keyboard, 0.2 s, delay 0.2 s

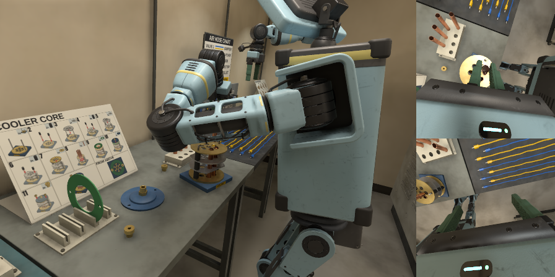R 225 87 1238, 0 100 0, 46 0 89, 110. L 53 197 936, 19 87 46, 93 -1 -38, 18. Base. Camera 493, 3 32 95, 100 -9 0

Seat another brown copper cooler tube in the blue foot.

L> f3 w1 x9
